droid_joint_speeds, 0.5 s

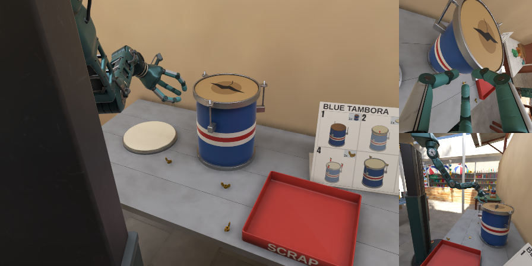R joints -2 26 71 -28 -60 140, 604 -139 303, 7 -79 -61, -87 -35 35, 30, tips 0 -24 152, 21 12 153, -20 12 152. Torso joints 827. Base. Camera -459 -261 831, 83 4 -55, 2 -100 -4

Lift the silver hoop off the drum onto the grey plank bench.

[0.02, 0.18, -0.25, -0.06, 0.02, -0.08, 0.79, 0.000, 0.000, 0.000, 0.000, 0.000, 0.000, 0.000, 0.000, 0.000, 0.000, 0.000, 0.000, 0.000]
